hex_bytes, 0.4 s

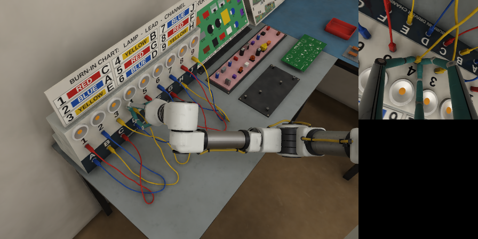R -152 801 606, -57 62 53, -68 -1 -73, 9, tips 0 -15 199, 6 8 197, -4 8 197. Base. Camera 957, 1 82 58, 100 -1 0

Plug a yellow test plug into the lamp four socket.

8AC7ED5337EB9457EAE958007D67FA8378228067BA81B7FF804800801
